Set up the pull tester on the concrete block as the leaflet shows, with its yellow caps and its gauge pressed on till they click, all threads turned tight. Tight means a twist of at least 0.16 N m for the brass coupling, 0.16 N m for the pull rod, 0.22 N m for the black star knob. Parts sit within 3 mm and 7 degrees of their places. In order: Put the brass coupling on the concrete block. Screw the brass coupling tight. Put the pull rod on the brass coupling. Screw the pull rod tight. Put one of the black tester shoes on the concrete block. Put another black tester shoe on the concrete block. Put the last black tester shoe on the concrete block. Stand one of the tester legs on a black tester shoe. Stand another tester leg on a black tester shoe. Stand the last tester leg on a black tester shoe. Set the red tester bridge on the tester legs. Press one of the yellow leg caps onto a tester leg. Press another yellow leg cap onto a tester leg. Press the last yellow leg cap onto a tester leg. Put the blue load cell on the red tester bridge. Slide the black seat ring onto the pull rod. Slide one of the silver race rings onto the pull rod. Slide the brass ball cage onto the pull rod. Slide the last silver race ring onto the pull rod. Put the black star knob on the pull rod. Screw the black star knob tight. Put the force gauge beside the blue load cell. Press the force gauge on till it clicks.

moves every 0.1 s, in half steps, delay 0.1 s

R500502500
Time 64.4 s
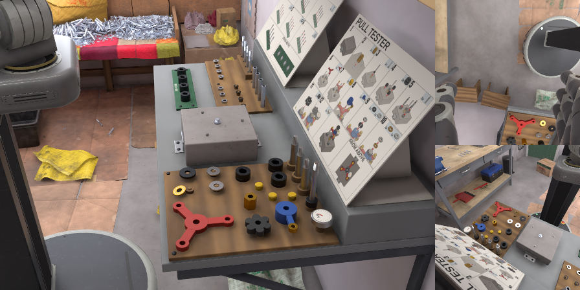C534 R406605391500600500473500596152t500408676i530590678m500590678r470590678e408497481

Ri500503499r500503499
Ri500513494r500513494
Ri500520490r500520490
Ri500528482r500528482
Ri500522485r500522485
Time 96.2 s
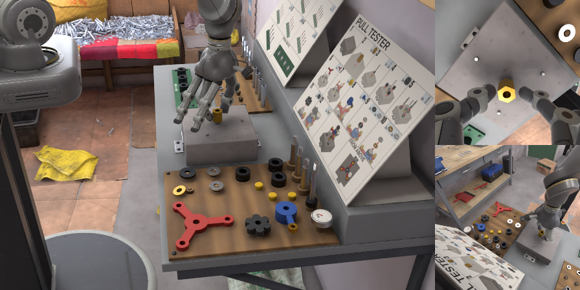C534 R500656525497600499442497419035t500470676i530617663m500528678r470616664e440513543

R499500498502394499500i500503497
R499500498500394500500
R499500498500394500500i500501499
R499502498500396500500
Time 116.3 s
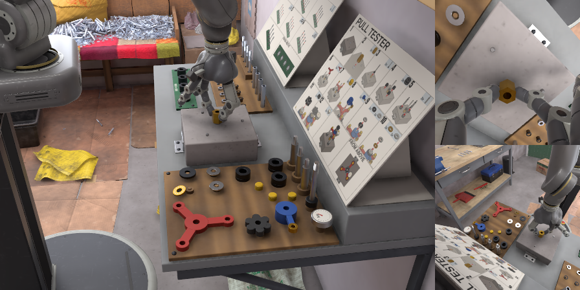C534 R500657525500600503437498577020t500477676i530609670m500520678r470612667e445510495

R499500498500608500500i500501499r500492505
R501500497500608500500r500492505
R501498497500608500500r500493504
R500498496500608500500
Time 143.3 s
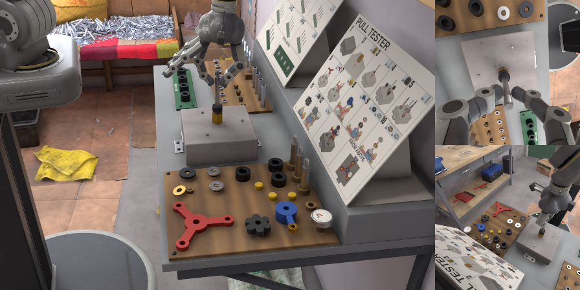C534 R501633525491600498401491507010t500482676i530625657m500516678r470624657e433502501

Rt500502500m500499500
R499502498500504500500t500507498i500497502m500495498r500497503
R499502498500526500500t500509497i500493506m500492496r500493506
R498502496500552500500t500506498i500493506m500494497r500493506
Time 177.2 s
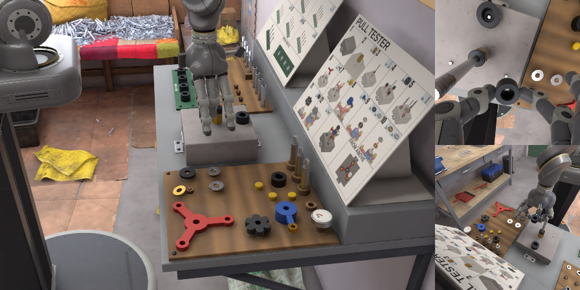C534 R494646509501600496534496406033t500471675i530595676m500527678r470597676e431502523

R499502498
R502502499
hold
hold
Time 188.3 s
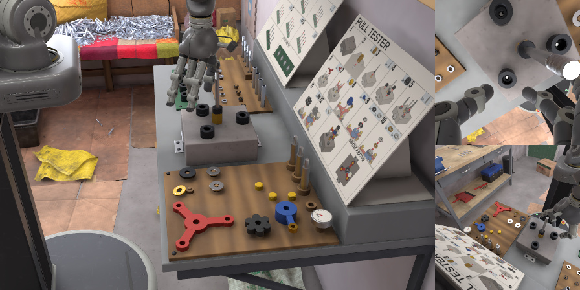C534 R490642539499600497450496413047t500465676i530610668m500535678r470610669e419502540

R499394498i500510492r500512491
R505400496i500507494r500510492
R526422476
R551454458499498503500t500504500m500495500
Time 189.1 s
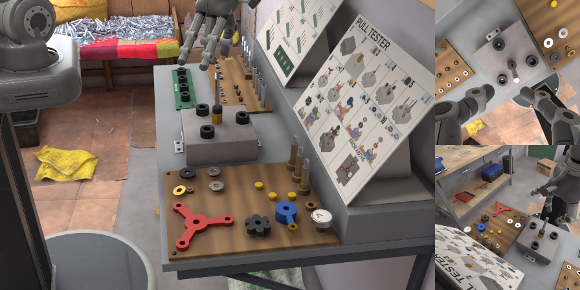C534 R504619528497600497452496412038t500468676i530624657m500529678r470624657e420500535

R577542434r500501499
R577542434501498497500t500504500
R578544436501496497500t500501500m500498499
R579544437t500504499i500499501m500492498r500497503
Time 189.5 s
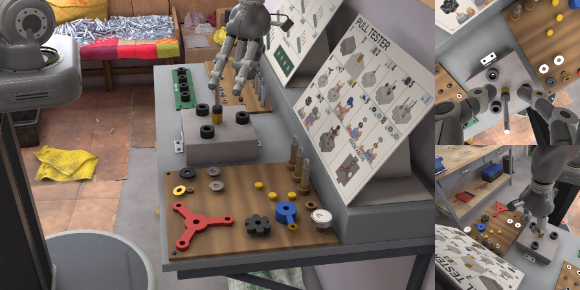C534 R521628515497600496454495411030t500471676i530624658m500525678r470625657e440510537

R579542437499498498500t500501500i500501499m500498500r500499500
R577542438499496498500t500504499i500499501m500494498r500497503
R573546440501496497500t500501501i500501498m500504501r500501499
R565548446501498497500r500504496
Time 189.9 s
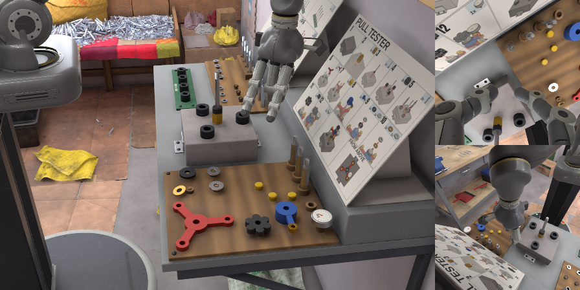C534 R539637501496600496457495410024t500473675i530623658m500521677r470621660e458524533

R542548464i500503497r500504496
R517542485m500502501
R503524496r500504496
Rr500503497
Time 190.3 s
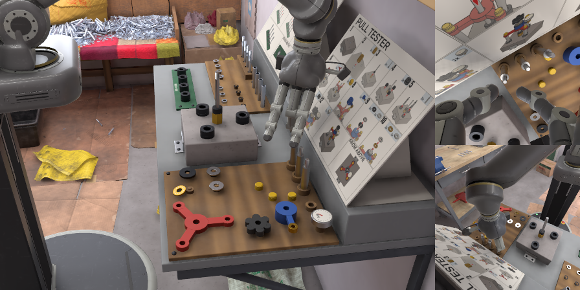C534 R549647493496600496458495410027t500474676i530621660m500524678r470621660e468535527

Ri500504496
R499500498
R499504498
R499520498r500503497
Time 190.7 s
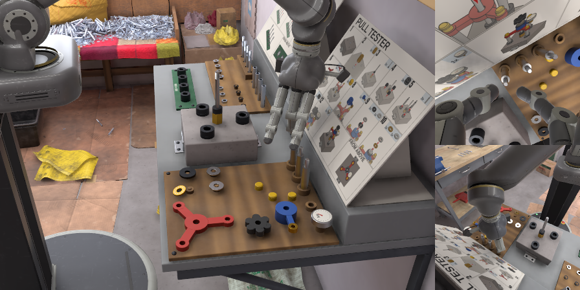C534 R549648494498600496458495410027t500474676i530622659m500524678r470620661e468535528

R499538498
R499548498
R498552496r500503497
R498546496
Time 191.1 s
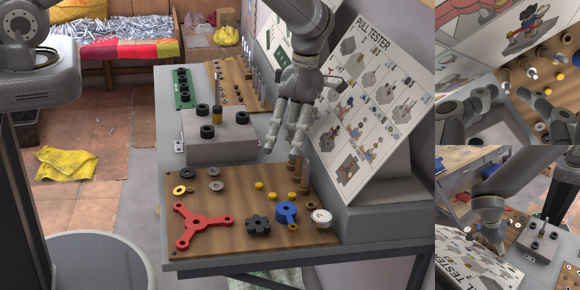C534 R549656494497600496458495410027t500474676i530622659m500524678r470619662e470538528

R499536498t500505500i500503497m500495500r500506495
R499520498500498500500
Rt500506500m500494500
Rt500506500m500494500
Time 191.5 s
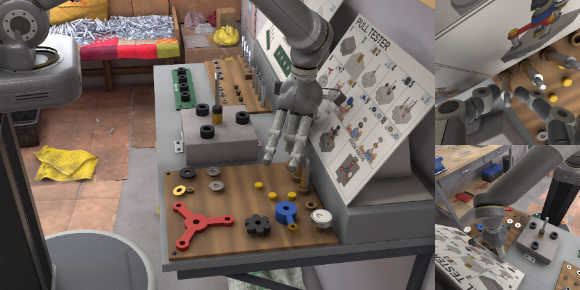C534 R549662494497600496458495409020t500478676i530621660m500521678r470623659e473542528

Rt500506500m500494500
Rt500501499m500498499
Rt500504498i500502498m500493497r500499500
Rt500507496i500498501m500487494r500496504
Rt500510496i500494505m500485494r500492507
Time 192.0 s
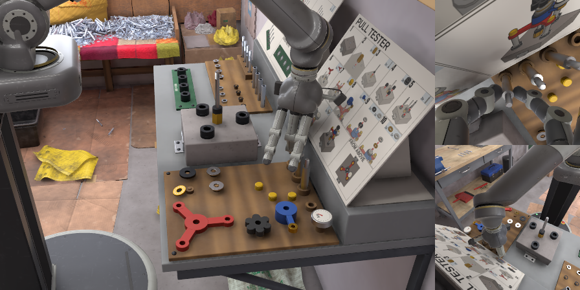C534 R549662493497600496458495409015t500480676i530621660m500518678r470624658e473542528

Ri500493505r500491507
Ri500494504r500491507
Ri500496503r500493505
Ri500499501r500495504
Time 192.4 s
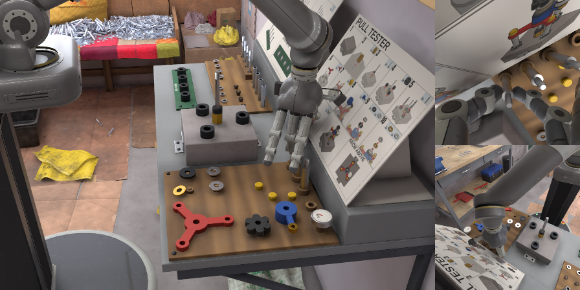C534 R549662493497600496458495409013t500481676i530610669m500517678r470613666e473542528

hold
hold
R498498496
hold
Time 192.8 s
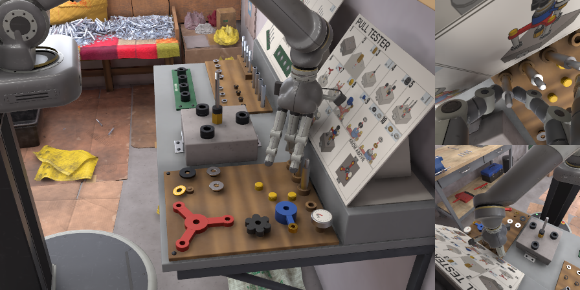C534 R549662493497600496458495409013t500481676i530608670m500517678r470607671e473542528

hold
hold
R497484499
R495466503500498500500
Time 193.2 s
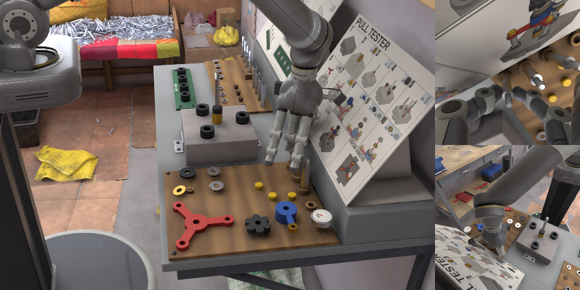C534 R549662493497600496458495409013t500481676i530608670m500517678r470606671e473542527

R477454522500496500500
R457452543500494500500
R447450555500492500500
R443450557500492500500
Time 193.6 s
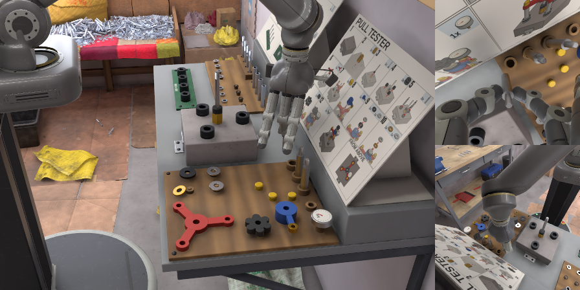C534 R543652500498600496462495408013t500481676i530608670m500517678r470606671e466533531

R442450555501492502500
R441450557501492502500
R441450557501492502500
R443450557501490502500
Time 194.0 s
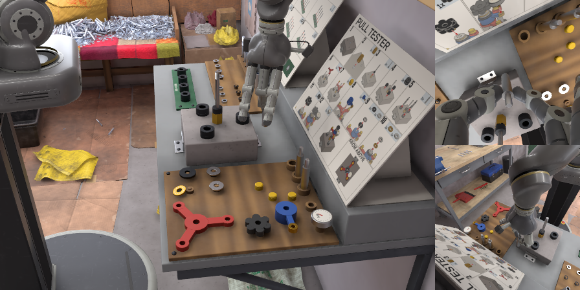C534 R530640514499600496468496405013t500481676i530608670m500517678r470606671e452520537

R445454556501490502500
R450462549499492503500
R467488532
R483514515501498502500
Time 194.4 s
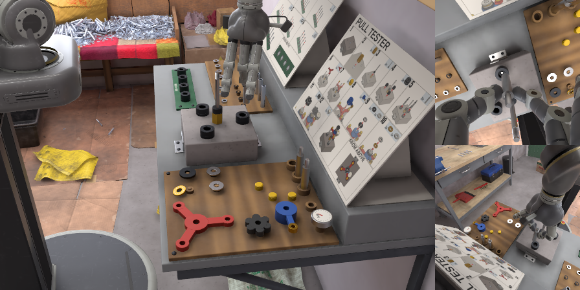C534 R519631525499600495474495404013t500481676i530608670m500517678r470606671e437510539

R494518505
hold
hold
hold
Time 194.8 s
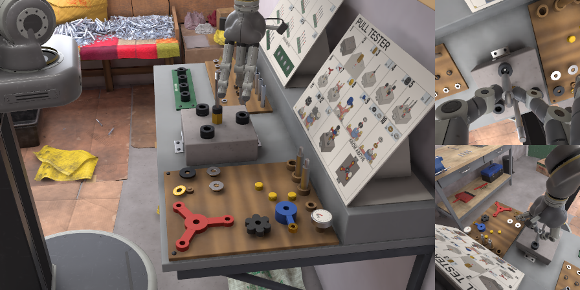C534 R517634527498600496474495403013t500481676i530608670m500517678r470606671e437510540

hold
hold
R499518498498500501500
R502536499496500502500
R502538499496500502500
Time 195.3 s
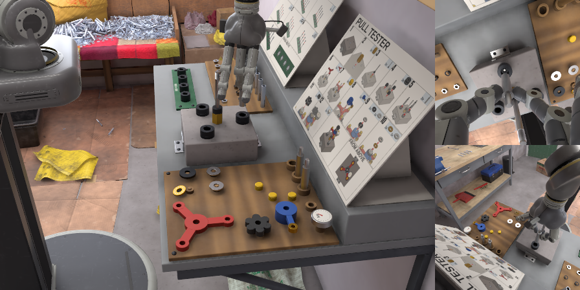C534 R518638527497600494475494403013t500481676i530608670m500517678r470606671e439512542

R499530498
R496522497499500498500
R498520496
R499518498
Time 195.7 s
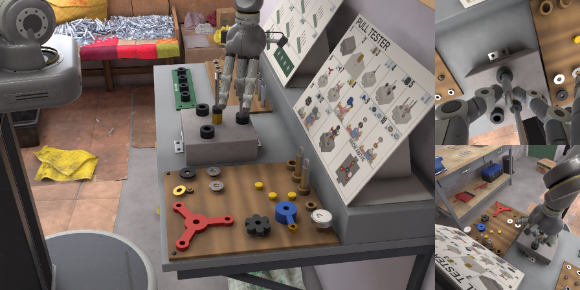C534 R518643527497600493474493404013t500481676i530608670m500517678r470606671e441514544

R499516498
R499510498
hold
hold
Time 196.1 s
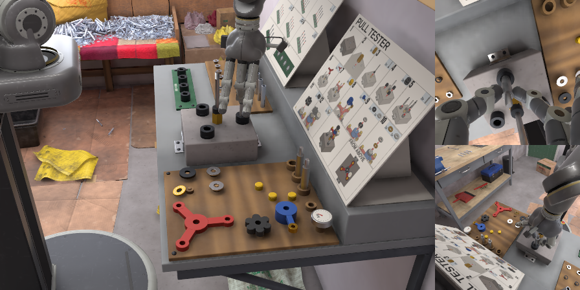C534 R518646527498600493474493404013t500481675i530608670m500517678r470606671e443516544

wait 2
R498502496t500505498m500493497r500501499
R498502496500498500500t500501500m500499500r500501500
Rt500498500m500501500
R499498498500502500500t500497500m500502500r500502499
R499484498t500496500m500503500
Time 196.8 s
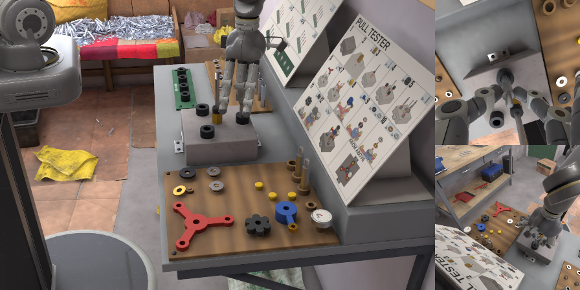C534 R518646527498600493475493403015t500480676i530608670m500518678r470605672e443516544

R498462496t500495500i500505497m500505500r500505497
R500436491i500508494r500511492
R509424482i500511492r500513490
R529452455502504499500
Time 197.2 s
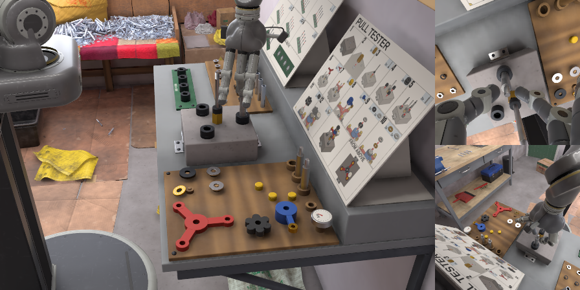C534 R518635526498600493474493404025t500475676i530612667m500523678r470613667e437511541

R549490427503508501500t500499500i500509493r500509493
R559516416501510502500i500507494r500508493
R557526417502510499500r500505496
R554526418502508499500i500503497r500503497
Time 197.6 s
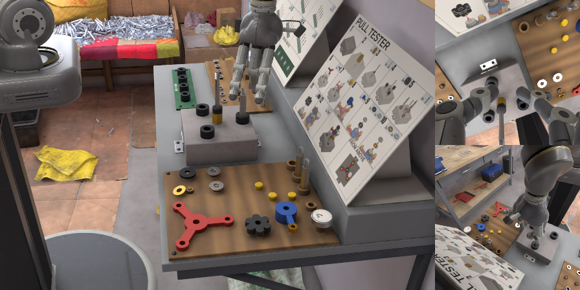C534 R528632513497600494469493405026t500474676i530621660m500524678r470621660e446515538

R555526416502508499500
R556528415501510497500r500502498
R556528417501508497500i500503497r500504496
R551530422501508497500i500505496
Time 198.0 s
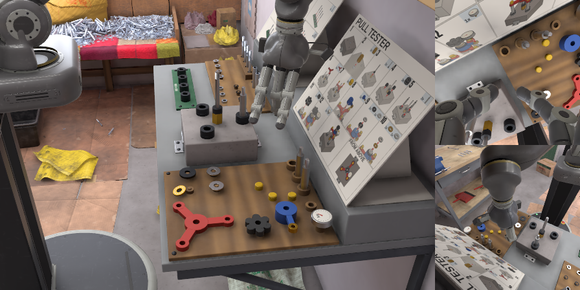C534 R542638493496600495462494408027t500474676i530621660m500524678r470621660e463528527

R546536429501508497500
R529538455i500503497r500504496
R511536481
R501520497
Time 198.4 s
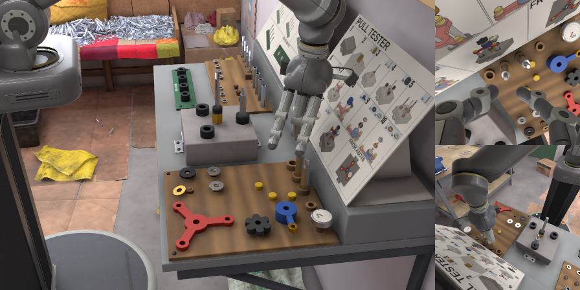C534 R550645481496600496458495409027t500474676i530625657m500524678r470622660e471536521

hold
R499502498
hold
hold
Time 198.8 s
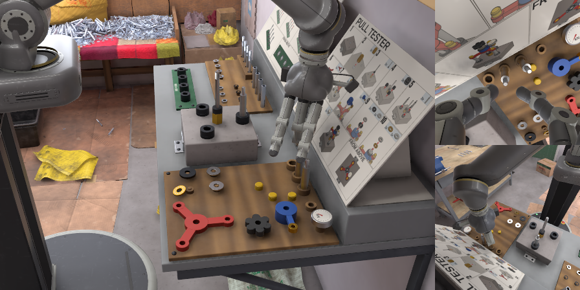C534 R551648481497600496458495409027t500474676i530625657m500524678r470622660e471537521

hold
R499518498
R499538498
R499550498
R499552498
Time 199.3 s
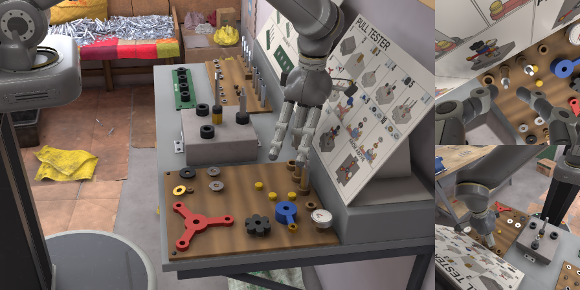C534 R551652481497600496459495409027t500474676i530625657m500524678r470622660e472539521

R499546498
R498536496t500504500m500495500r500503497
R498520496t500505500
Rt500505500m500495500
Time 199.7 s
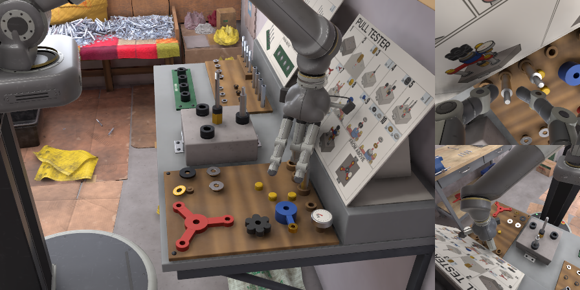C534 R551662481497600496458495409026t500474676i530625657m500523678r470622660e475544520

Rt500505500m500494500
Rt500505500m500495500
R499502498t500501500m500494500
Rt500503499i500498501m500495498r500503497
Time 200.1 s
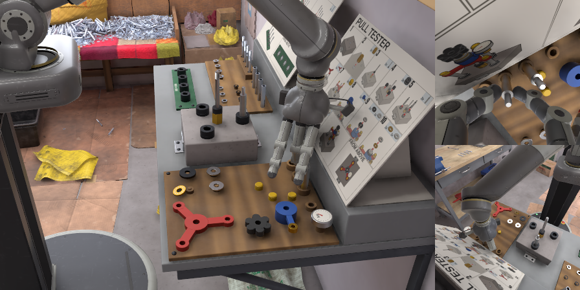C534 R551662481497600496458495409015t500479676i530625657m500518679r470621660e475544521

Rt500506497i500493506m500489495r500499500
Rt500510496i500493506m500486493r500496504
Ri500492506r500493505
Rt500511496i500492506m500486494r500494504
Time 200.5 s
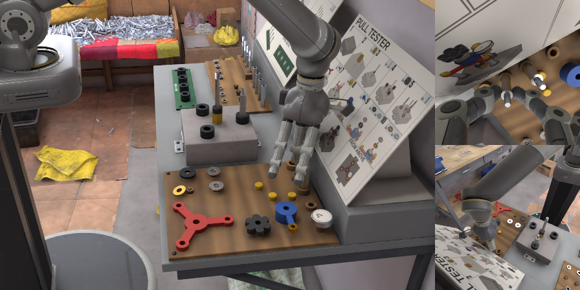C534 R551662481497600496458495409013t500480676i530620661m500516678r470617664e475545521

R499498498i500492506r500493505
R499482498i500492505r500492505
R496464497i500492505r500492505
R484446503502496499500i500492505r500494504
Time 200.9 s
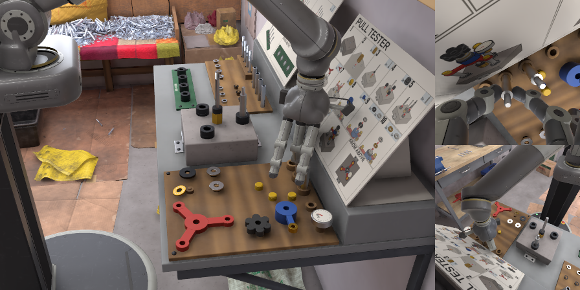C534 R551660481497600496458495409013t500480676i530609668m500516678r470608670e474542521

R470438512502492499500i500492505r500494503
R449442523500486500500i500492505
R427454533500482500500i500492504r500498501
R418460537500480500500r500496502
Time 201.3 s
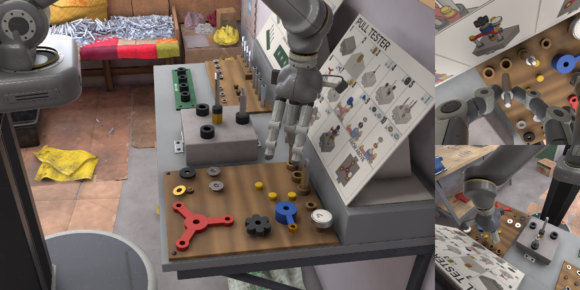C534 R544649484498600496464496407013t500480676i530601673m500516678r470601674e467532523

R418460537499478503500
R418462537499478503500i500498501r500497501
R416462538501478502500r500498501
R415462537501478502500
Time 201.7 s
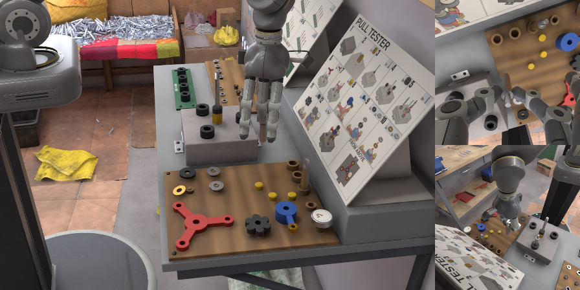C534 R524639494500600495482495402013t500480676i530596676m500516678r470597675e446512527

R415462537499478503500i500499500r500497501
R417462536499480503500
R418466538501480502500
R424484535502480504500
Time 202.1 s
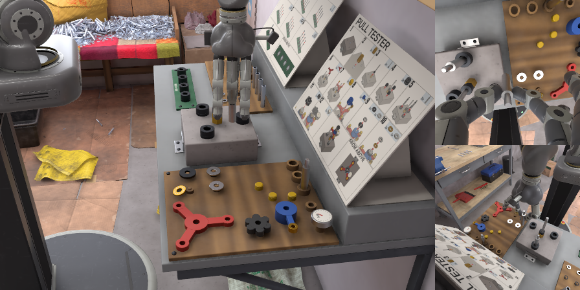C534 R508631502501600495496495400012t500480676i530594676m500516678r470595676e431503526

R436508529500482504500
R463526516499490503500
R485532505
R496522500
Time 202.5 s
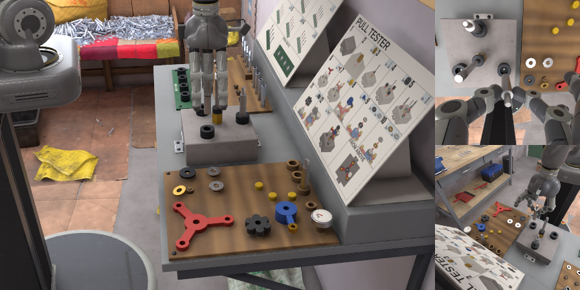C534 R494631508501600495509495401012t500480676i530594676m500516678r470594677e420498524

hold
hold
R500518496
R500534496
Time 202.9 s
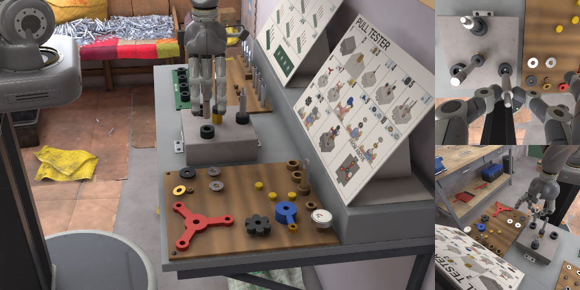C534 R494634509500600495509495401012t500480676i530594676m500516678r470594677e423499525

R499536498
R497528499
R498522496
R498520496
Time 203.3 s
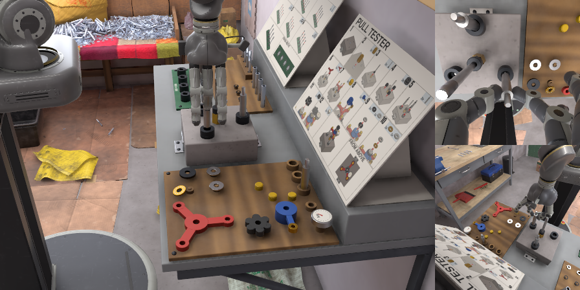C534 R494641509500600495509495400012t500480676i530594676m500516678r470594677e427501527

R499518498
R498516496
R498510496
hold
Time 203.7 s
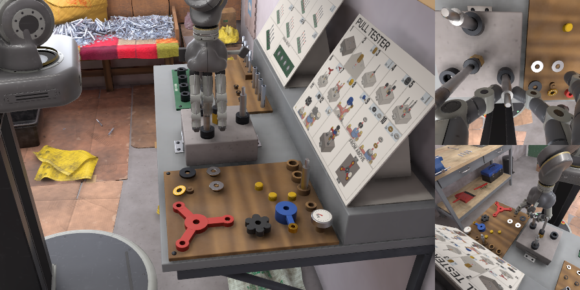C534 R494645509500600495509495401012t500480676i530594676m500516678r470594677e431503528

hold
R499502498500498500500t500508497m500489496
Rt500503499m500496499
Rt500499500m500501500
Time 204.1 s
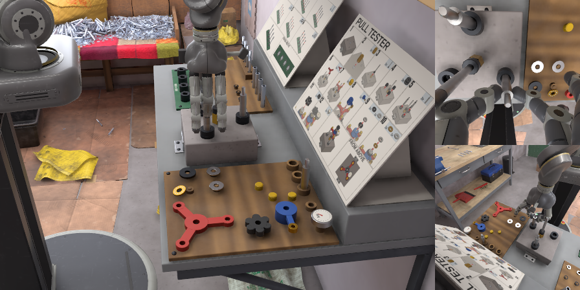C534 R494645509500600495509495401013t500480676i530594676m500516678r470594677e431503528

R498498496t500498500m500502500
R498482496t500496500m500503500
R500460496t500496500m500504500
R507434492502502499500t500495500i500514493m500505500r500515492
